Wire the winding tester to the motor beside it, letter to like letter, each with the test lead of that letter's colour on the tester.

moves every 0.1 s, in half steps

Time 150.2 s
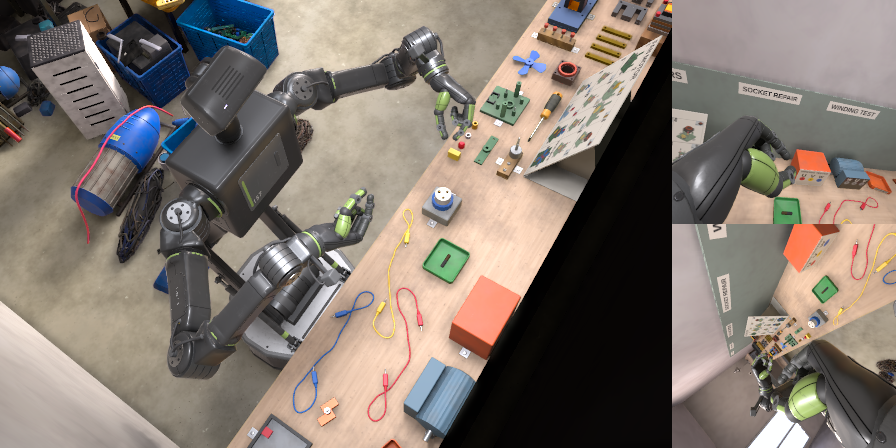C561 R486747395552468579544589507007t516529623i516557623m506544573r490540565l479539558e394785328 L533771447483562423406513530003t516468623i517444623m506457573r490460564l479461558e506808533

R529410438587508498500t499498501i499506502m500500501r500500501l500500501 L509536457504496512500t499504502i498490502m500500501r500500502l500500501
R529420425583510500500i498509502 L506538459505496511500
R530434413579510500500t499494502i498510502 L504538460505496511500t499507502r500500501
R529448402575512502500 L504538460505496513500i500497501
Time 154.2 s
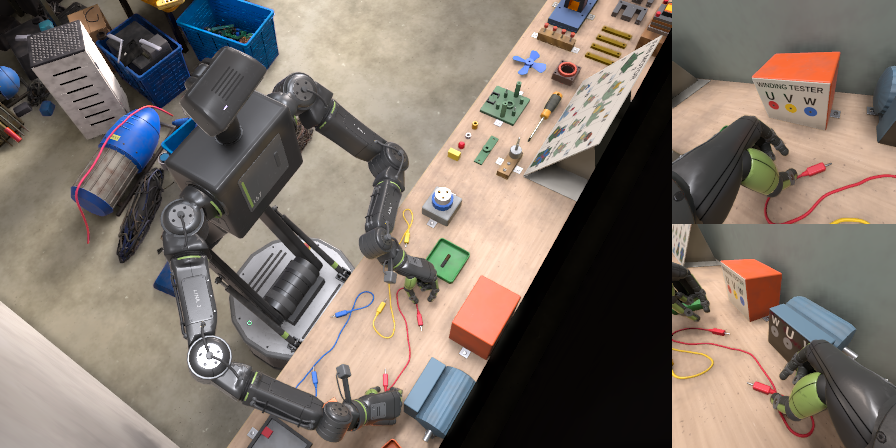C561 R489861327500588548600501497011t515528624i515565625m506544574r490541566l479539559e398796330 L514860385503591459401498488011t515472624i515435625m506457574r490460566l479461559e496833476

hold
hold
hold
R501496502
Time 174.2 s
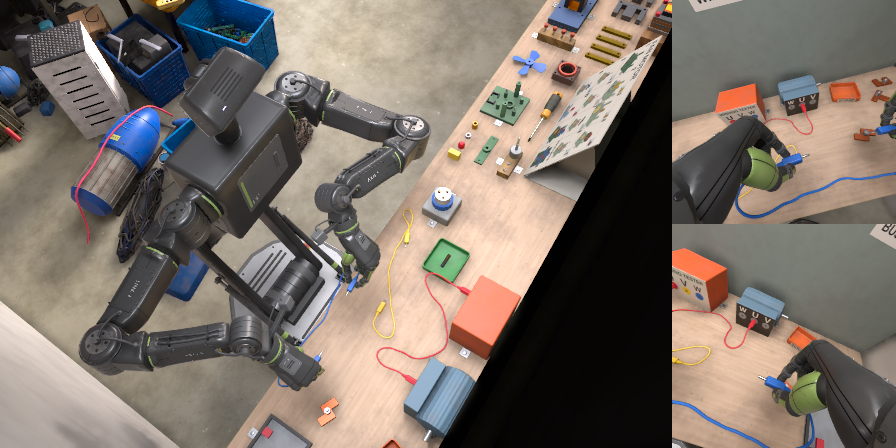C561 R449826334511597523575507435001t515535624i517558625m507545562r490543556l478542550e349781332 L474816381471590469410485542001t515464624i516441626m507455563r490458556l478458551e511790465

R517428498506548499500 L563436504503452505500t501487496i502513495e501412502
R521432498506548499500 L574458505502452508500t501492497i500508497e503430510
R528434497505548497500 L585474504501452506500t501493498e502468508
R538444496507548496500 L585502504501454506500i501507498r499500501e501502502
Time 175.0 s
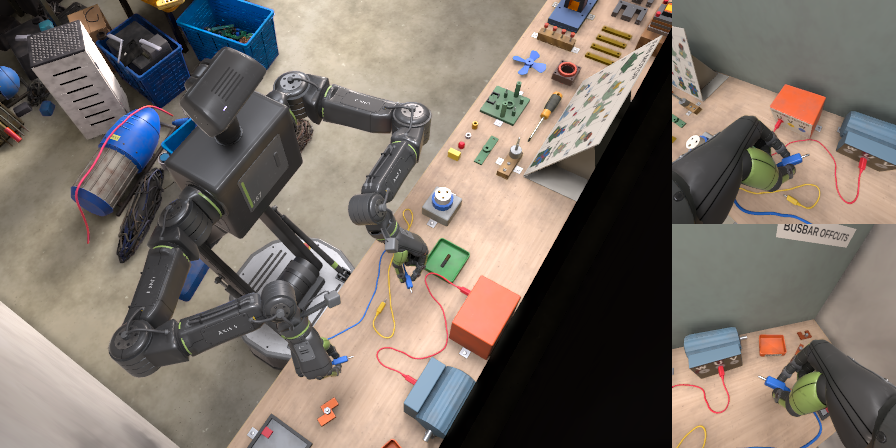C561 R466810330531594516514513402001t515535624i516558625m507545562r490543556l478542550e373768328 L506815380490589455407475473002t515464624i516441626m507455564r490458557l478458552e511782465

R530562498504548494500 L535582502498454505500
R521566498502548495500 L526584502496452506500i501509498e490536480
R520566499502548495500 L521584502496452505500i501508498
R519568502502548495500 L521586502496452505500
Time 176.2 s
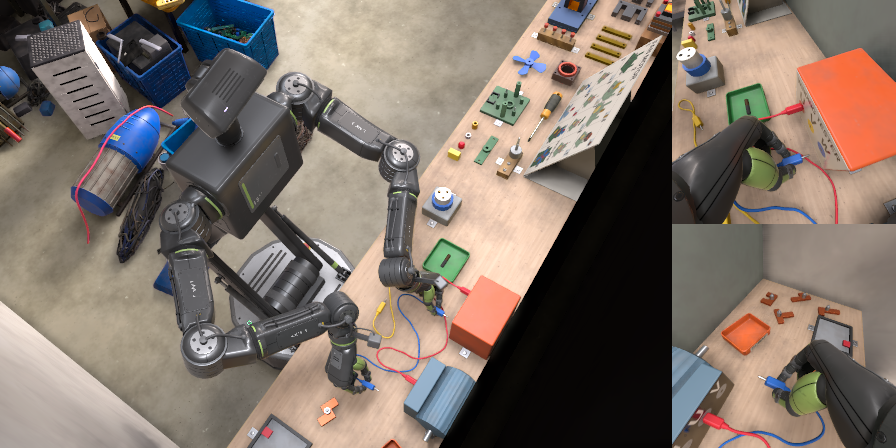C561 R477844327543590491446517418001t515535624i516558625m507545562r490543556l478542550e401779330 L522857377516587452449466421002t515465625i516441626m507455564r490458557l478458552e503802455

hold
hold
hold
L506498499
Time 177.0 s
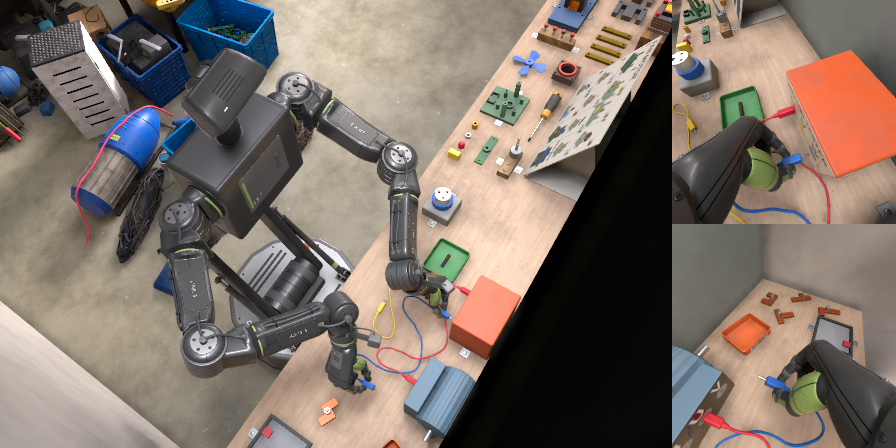C561 R477844327543590491446517418001t515535624i516558625m507545562r490543556l478542550e401779330 L526857374515587453448466421002t515465624i516441625m507455564r490458557l478458552e502802453

L507498496
L504496500
L504496500
L506498499
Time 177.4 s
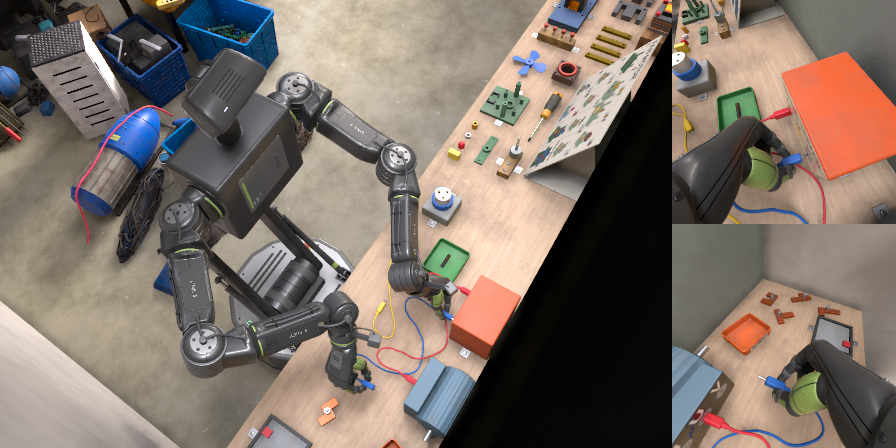C561 R477844327543590491446517418001t515535624i516558625m507545562r490543556l478542550e401779330 L527857373515587453448466421002t515464624i516441625m507455564r490458557l478458552e501801452

L506498499
Lt502492498i501508498
Rt504515495i502485494 Lt503491497i501510497
L502498499t504489497i502512497m500500499r500499499
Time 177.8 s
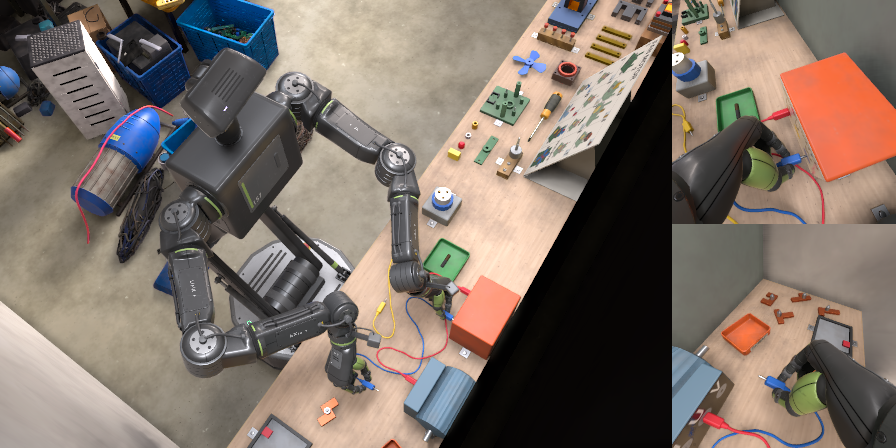C561 R477844327543590491446517418001t516535624i516558625m507545562r490543556l478542550e401779330 L527857373515587453448466421001t514464624i516440626m507455564r490458557l478458552e501801451

Lt503488496i502514495l501500499
Lt504487496i503515495
Lt504486495i503517494
Lt504485495i503516494
Lt504483494i503519493
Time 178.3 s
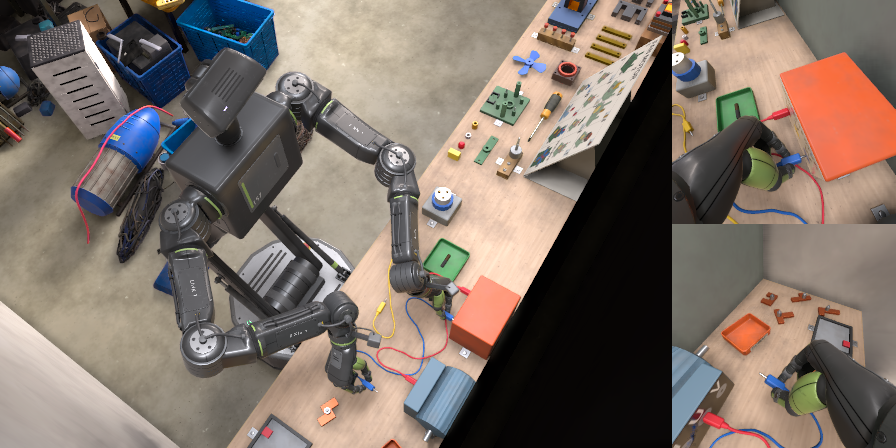C561 R477844327543590491446517418001t517535624i516557625m507545562r490543556l478542550e401779330 L527857373515587453449466421000t514463624i516441626m507455563r490457556l479458551e501801451

Rt500515495 L504498498t505473487i505528486
L506498495t506468484i506533482
L511498490i507534482
L510498488
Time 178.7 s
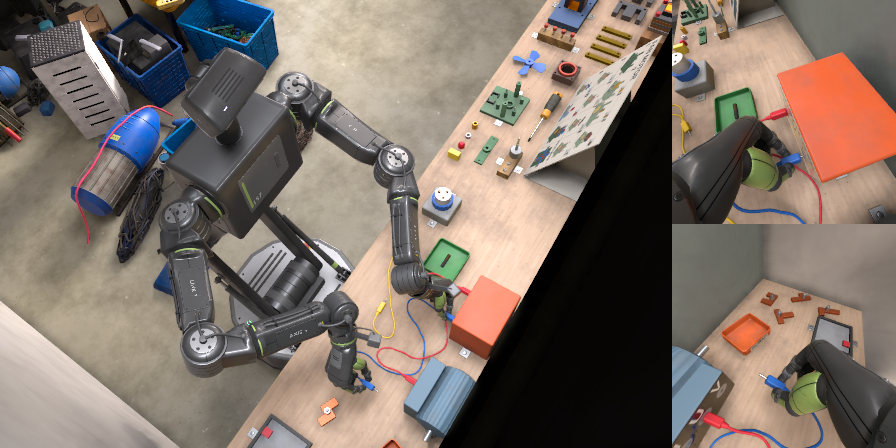C561 R477844327543590491446517418001t516535624i516558625m507545562r490543556l478542550e401779330 L528857372514587453449466421000t514462623i516441626m507455563r490457556l479458551e500801450

L512494487
L513494486
L513498486
L509502487
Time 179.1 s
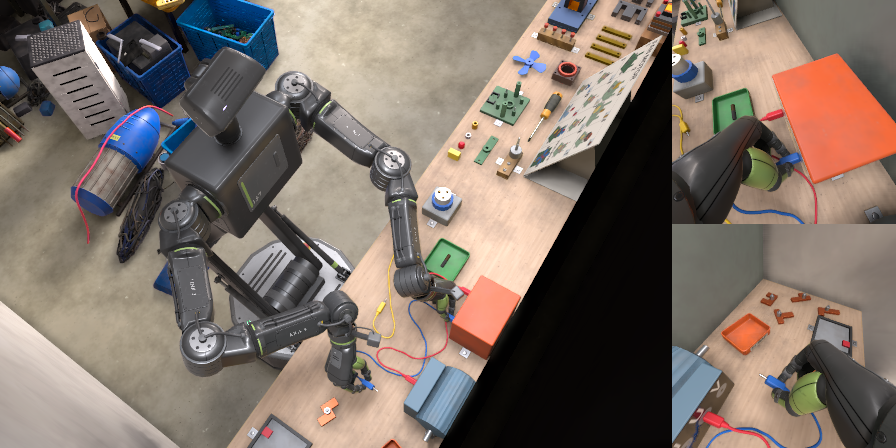C561 R477844328543590491446517418001t516535624i516558625m507545562r490543556l478542550e401779330 L530857371514588454449466421000t513461623i515440626m507455563r490457556l479458551e498801447

L509500487t506470484
L509498487
hold
hold
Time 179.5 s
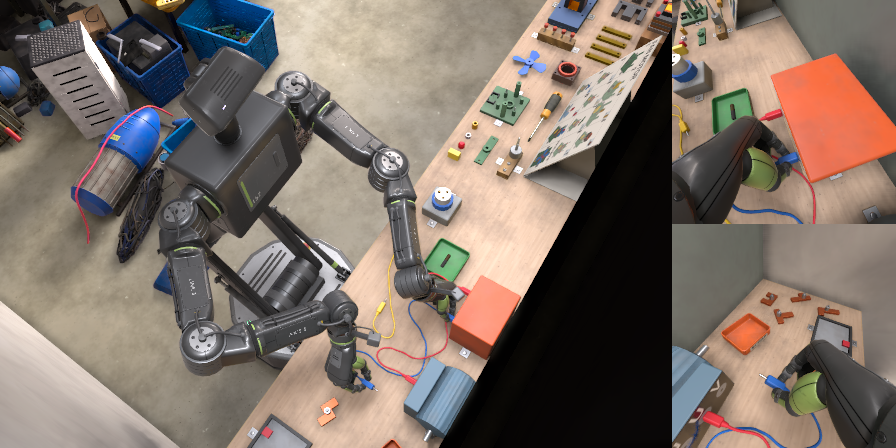C561 R477844328543590491446517418001t516535624i516558625m507545562r490543556l478542550e401779330 L530857370514588454449466421000t512460622i515439626m507455563r490457556l479458551e497800446

hold
L503498496
L499498503
L497500508
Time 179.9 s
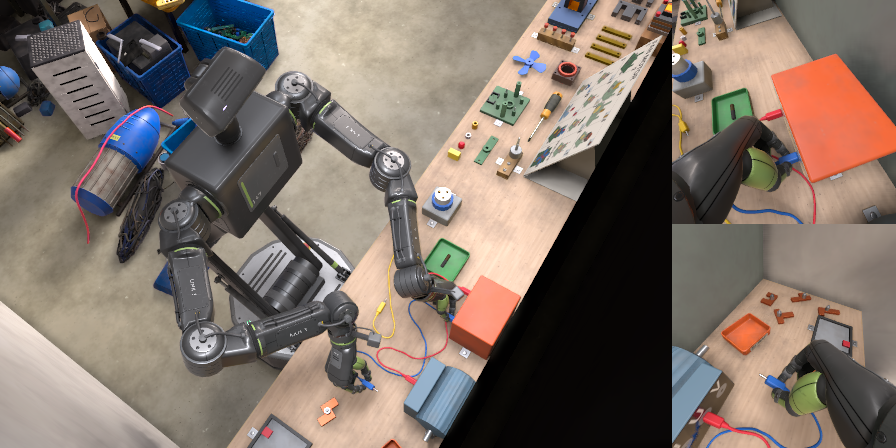C561 R477844327543590491446517418001t516535624i516558625m507545562r490543556l478542550e401779330 L530857371515587453449466421000t512460622i515439626m507455563r490457556l479458551e498801447

L495498512
L495498512
Lt505472487i507532484
Lt505471486i507533483
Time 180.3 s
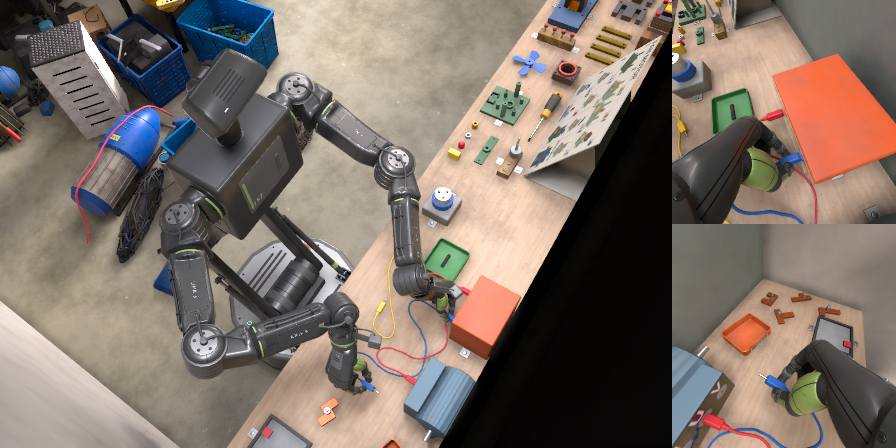C561 R477844327543590491446517418001t516535624i516558625m507545562r490543556l478542550e401779330 L529857371515587453448466421000t514461623i515440626m507455563r490457556l479458551e500801450

R497496504 Lt505469484i507534482
L496498506t503475489i505527488
L500498504t501491497i502509497
L501498502t500501500i499499500
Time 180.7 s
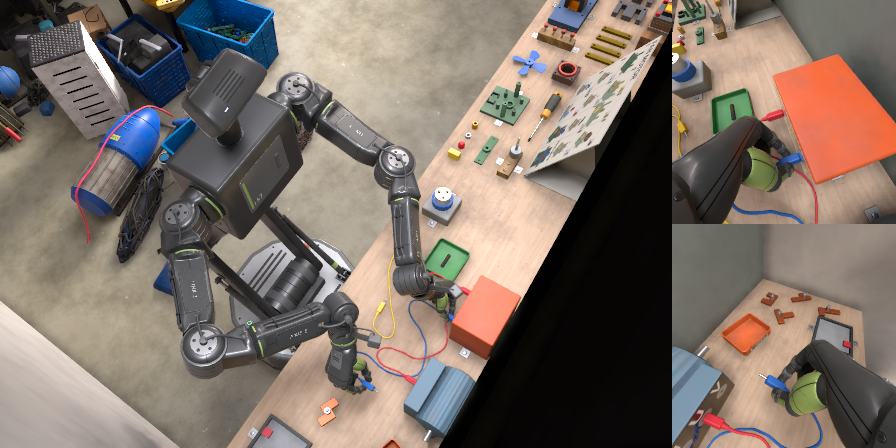C561 R477844327543590491446517418001t516535624i516558625m507545562r490543556l478542550e401779330 L530857371515587453448466421000t513462623i516440626m507455563r490457556l479458551e500801450

L501498502t500503500i499497500
Rt500515495 L501498502t500505500i499496500
Lt501508500i499494499m500502503r500502503l500502504
Lt502507501i500497499m500503505r500501503l500501503
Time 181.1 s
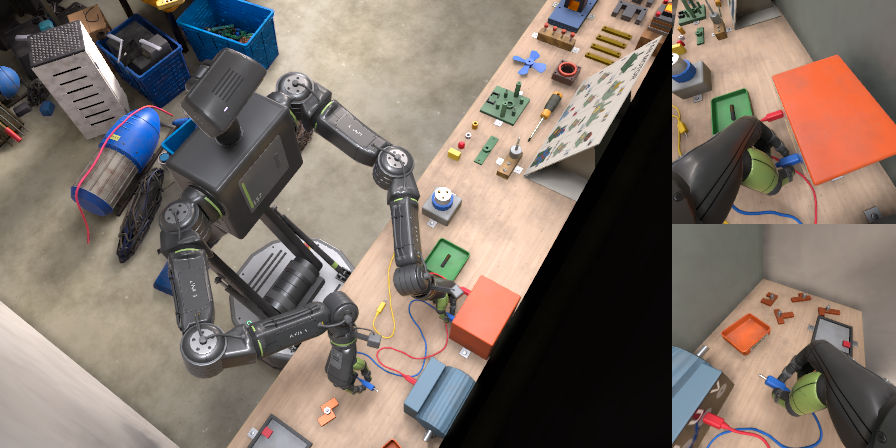C561 R477844327543590491446517418001t515535624i516558625m507545562r490543556l478542550e401779330 L530857371515587453448466421007t513468623i515435626m507456564r490457557l479459552e499801449

Lm499501507r500502506l500502506
Lt501501501i500501500r500500504
Lm500500503r500500504l500500503
Lm500500502r500500502l500500502
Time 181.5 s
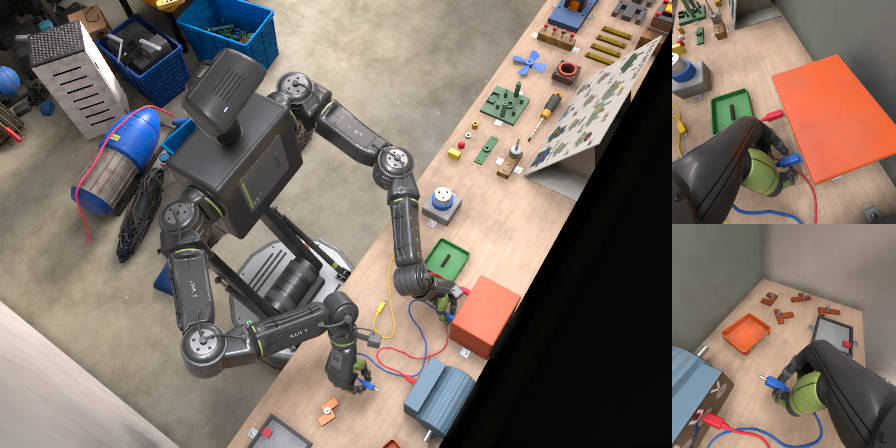C561 R477844327543590491446517418001t515535624i516558625m507545562r490543556l478542550e401779330 L530857371515587453448466421011t515472624i515434625m506457570r490459563l478461558e499801449

Lm500500502r500500502
L497496504m500500502
Lr500501501l501500501
Lm500499502r500501501
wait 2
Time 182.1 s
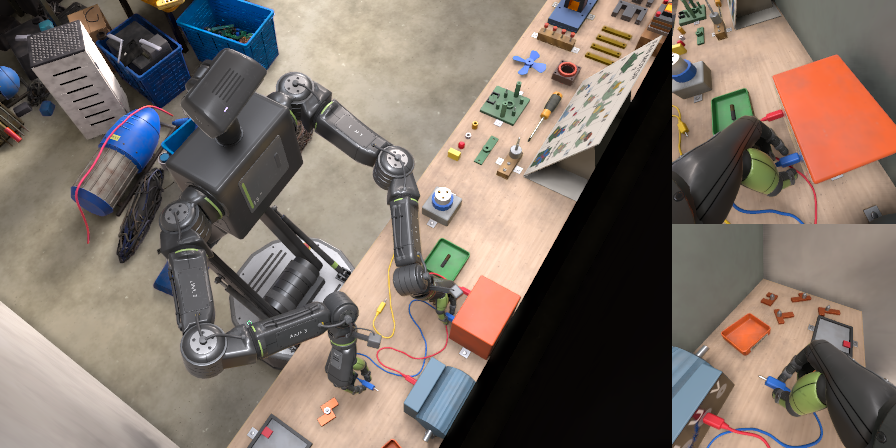C561 R477844327543590491446517418001t515535624i516558625m507545562r490543556l478542550e401779330 L530857371515587453448466421011t515472625i515434625m506457574r490460566l479461560e499801449

R506502517502500504500 L493480513
R518506531504500507500 L487458522500502500500e519480519
R537510542507500510500 L485440541500512500500e537472546
R551514548509500513500 L484430560500522500500
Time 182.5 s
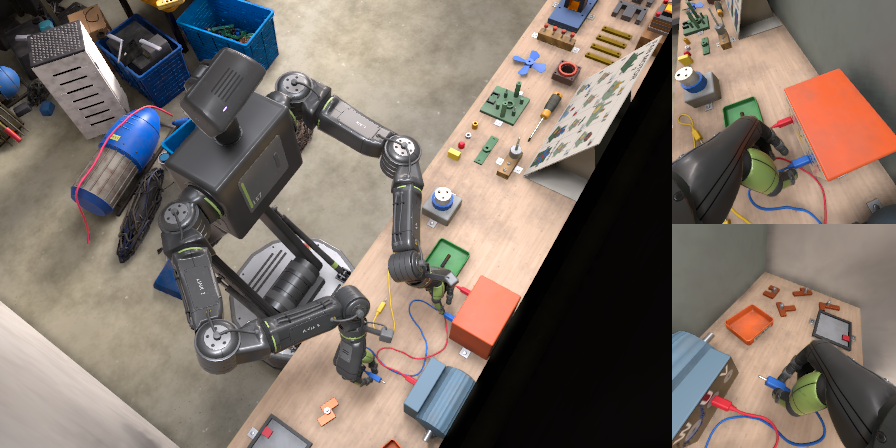C561 R482846333538592495445518418001t515535624i516558625m507545562r490543556l478542550e408779332 L527847377512587452444466424011t515472625i515434625m506457574r490460566l479461560e504797455

R548516559510500515500 L486432574500530500500
R535512568509500513500 L489434580500534500500
R511514571509500513500 L488440582501536502500
R497518569508500512500 L491442583501536502500
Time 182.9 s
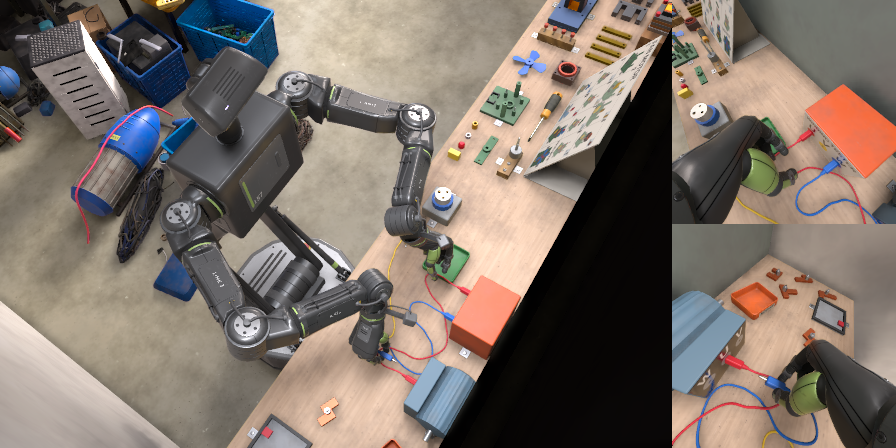C561 R488850348527596501443517420001t515535624i516558625m507545562r490543556l478542550e421782339 L524834394500587450427466441011t515472625i515434625m506457574r490460566l479461560e514793475

R496524558507502510500 L493448582500534500500e524472600
R503530541507502510500 L495456574500530500500
R509526518505500506500 L497468555501522502500
R512516501 L499482534501514502500
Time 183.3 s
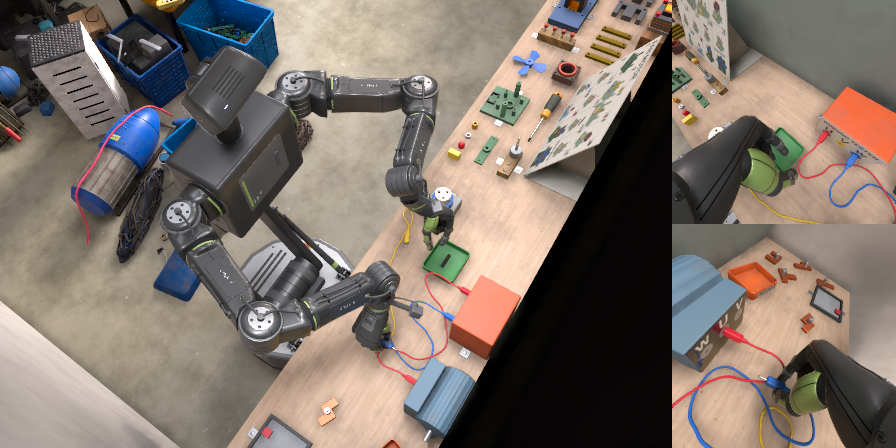C561 R489855355522597505441517421001t515535624i516558625m507545562r490543556l478542550e427786343 L523826407491587451418466455011t515471625i515434625m506457574r490460566l479461560e518788493

R506506495e507500505 L498490514
R500500496e504496503 L497494504500502500500
R497496499500500500500e504496503 L496496500
R498496501
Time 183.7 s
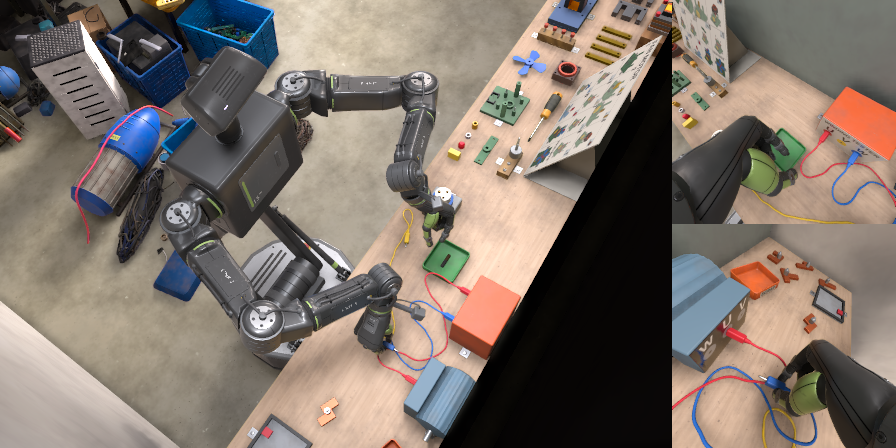C561 R490856354522597505442517421001t515535624i516558625m507545562r490543556l478542550e427786343 L523825409489587451416466458011t515471625i515434625m506457574r490460566l479461560e518788496

hold
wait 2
L497500499
hold
hold
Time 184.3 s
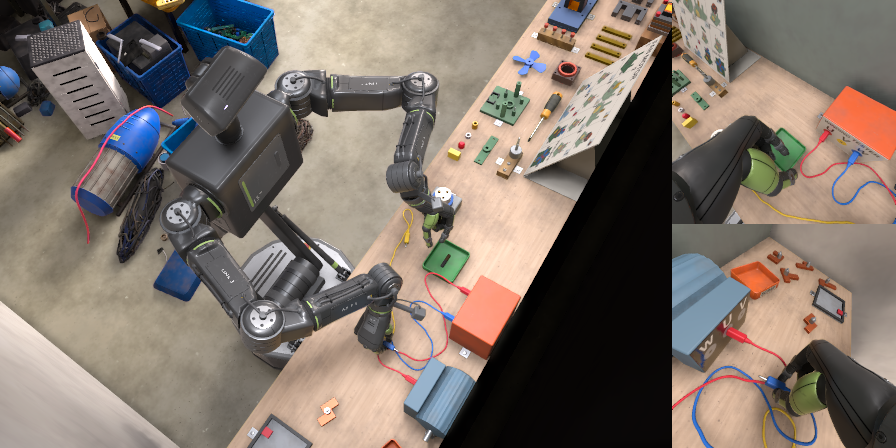C561 R490856354522597505442517421001t515535624i516558625m507545562r490543556l478542550e427786344 L523826409489587451416466457011t515471625i515434625m506457574r490460566l479461560e518788496

hold
R504498495
R513498491
R517498489
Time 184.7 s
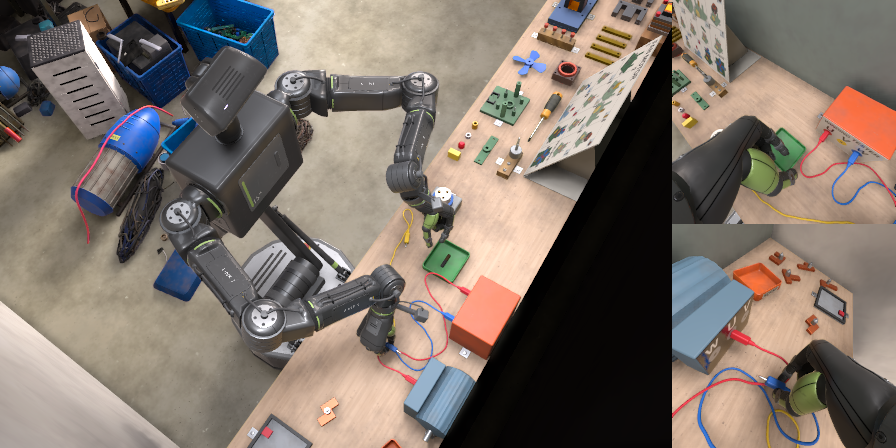C561 R491856353522597505442517421001t515535624i516558625m507545562r490543556l478542550e428786344 L523826409489587451416466457011t515471625i515434625m506457574r490460566l479461560e518788496

R517498489
R516498487
R514498488501500502500
R515498490
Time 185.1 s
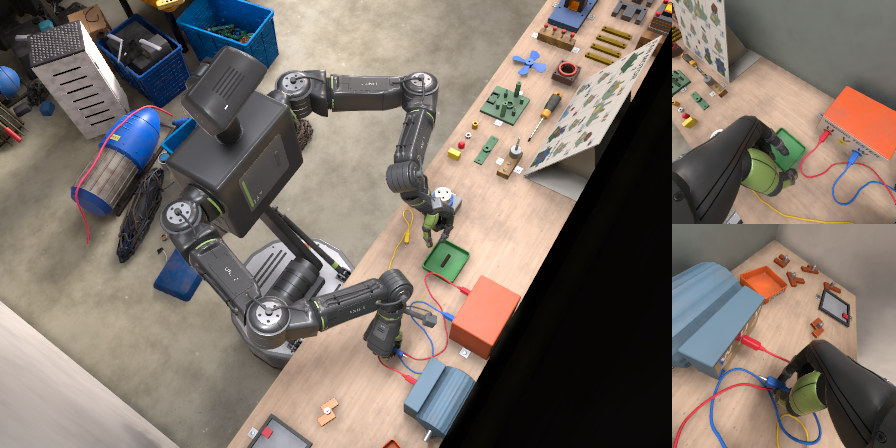C561 R496857350521598506441517421001t515535624i516558625m507545562r490543556l478542550e430787346 L523826409489587451416466457011t515471625i515434625m506457574r490460566l479461560e518788496

R515498490
R514498488
R514498488
R517498489
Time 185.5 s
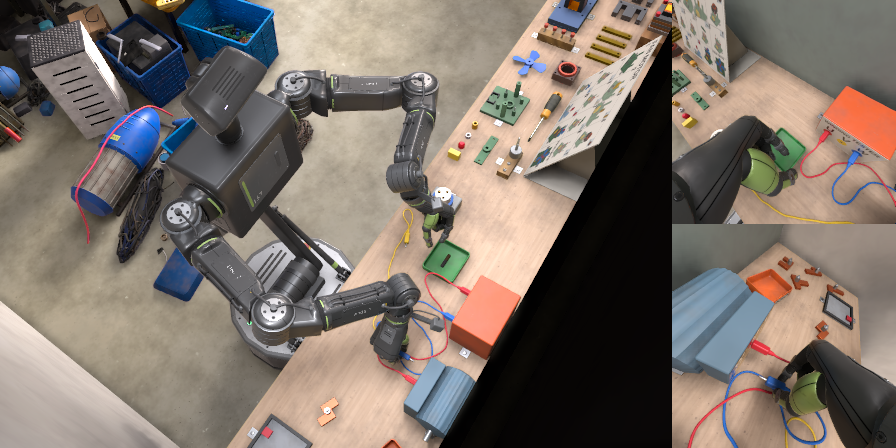C561 R500857348521598506441517421001t515535624i516558625m507545562r490543556l478542550e433787348 L523826409489587451416466457011t515471625i515434625m506457574r490460566l479461560e518788496

R517498489
R516498487
R514498488
R514496488
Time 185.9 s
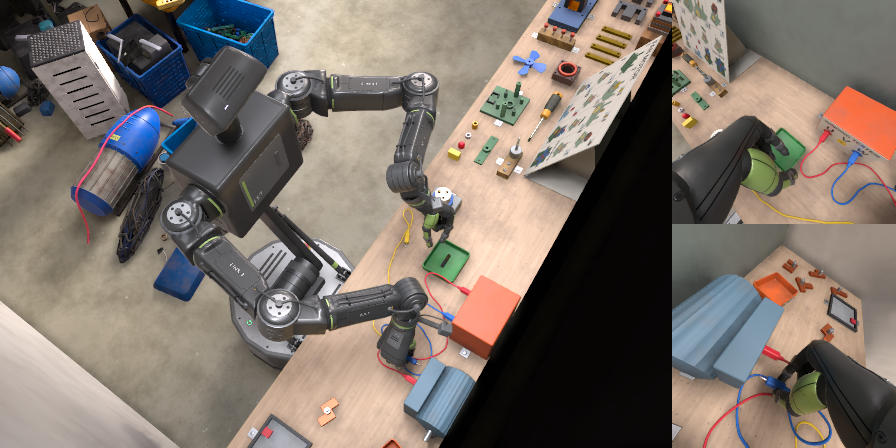C561 R504857345520598506441517421001t515535624i516558625m507545562r490543556l478542550e435788350 L523826409489587451416466457011t515471625i515434625m506457574r490460566l479461560e518788496

R515496490
R512498492
R506498495
R503498496
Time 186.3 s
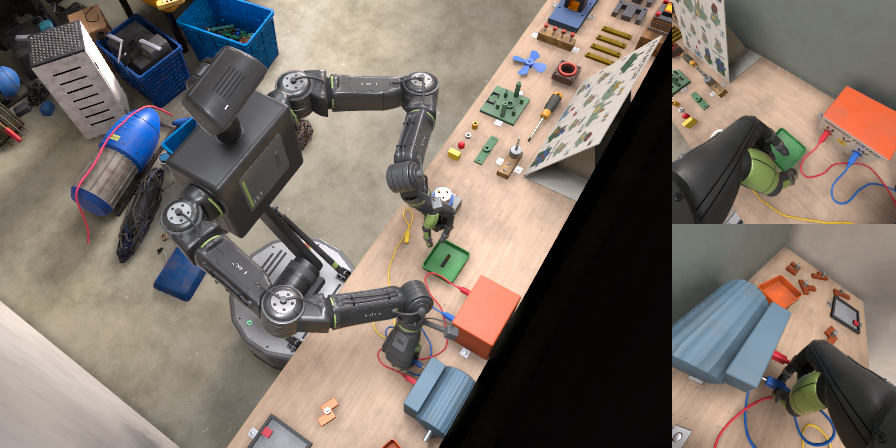C561 R506857343520598506441517421001t515535624i516558625m507545562r490543556l478542550e437789353 L523826409489587451416466457011t515471625i515434625m506457574r490460566l479461560e518788496

R504498498
R505498497502502499500
R505496497
R503496496
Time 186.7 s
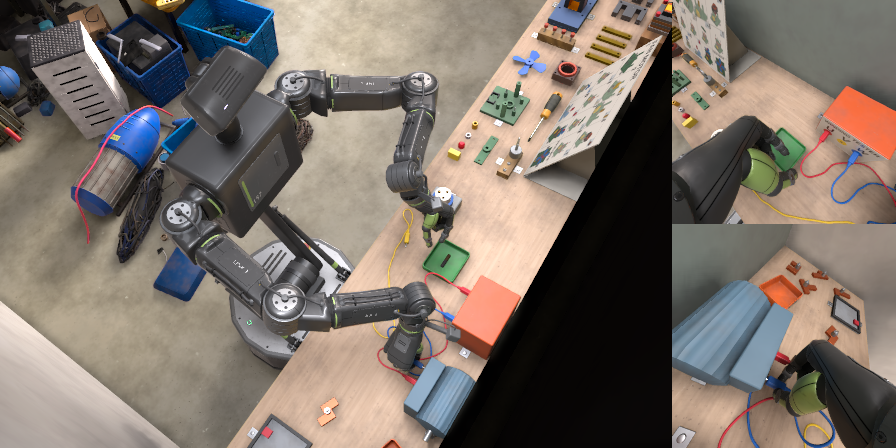C561 R507857343520598506441517421001t514535624i516558625m507545562r490543556l478542550e438789354 L523826409489587451416466457011t515471625i515434625m506457574r490460566l479461560e518788496

hold
L499498498
hold
Rt503518493i503481492m500500501l500500501
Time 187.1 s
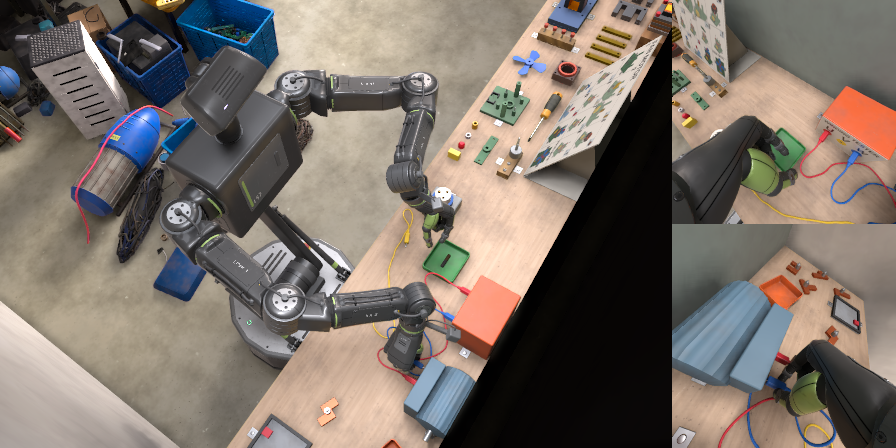C561 R507857343520598506441517421001t514536624i516558625m507545562r490543556l478542550e438789354 L523826409489587451416466457011t515471625i515434625m506457574r490460566l479461560e518788496

R505496497t505528487i506471486
R510496497t506532485i507468483
R513496495i507467482
R513496495t505531485
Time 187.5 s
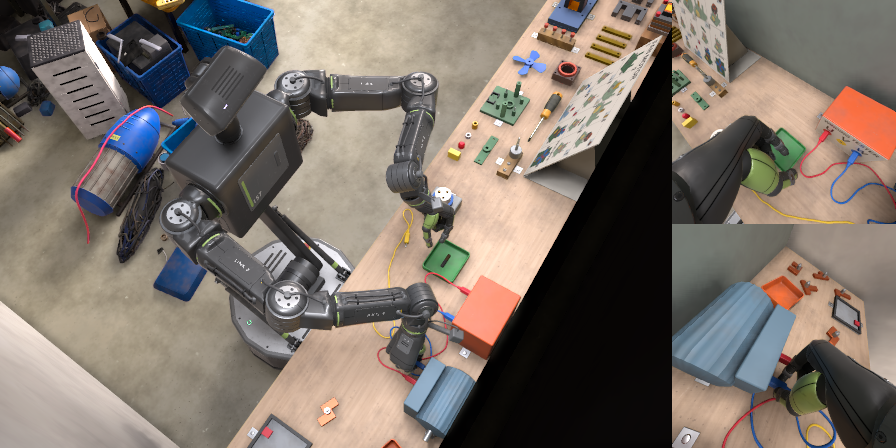C561 R509856342520598506440517422000t514537624i516558625m507545563r490543556l478542551e439789355 L523825409489587451416466457011t515471625i515434625m506457574r490460566l479461560e518788496

R515494494
R517496494
R520498494
R517500498
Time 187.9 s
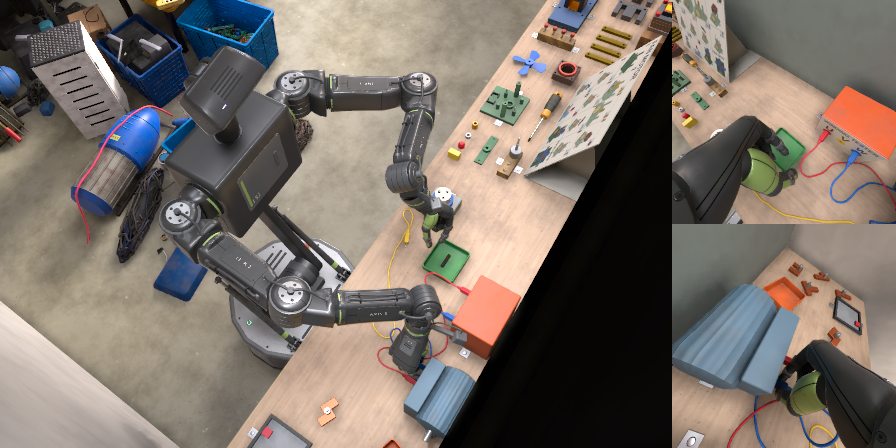C561 R510857341519598506440517422000t512538623i516559626m507545563r490543556l478542551e441790358 L523825409489587451416466457011t515471625i515434625m506457574r490460566l479461560e518788495

R516498501498498496500
R516496501
hold
hold
